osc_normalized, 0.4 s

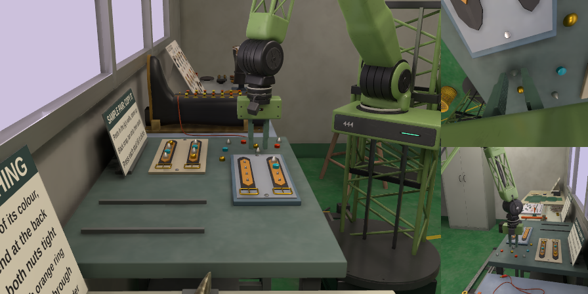R 662 -113 811, 0 0 -100, 62 -78 0, 26. Base. Camera 1618 527 1181, -74 -60 -30, -63 78 0

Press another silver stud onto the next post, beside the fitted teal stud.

[0.004, 0.002, -0.062, 0.000, 0.000, 0.000, 0.50, 0.000, 0.000, 0.000]
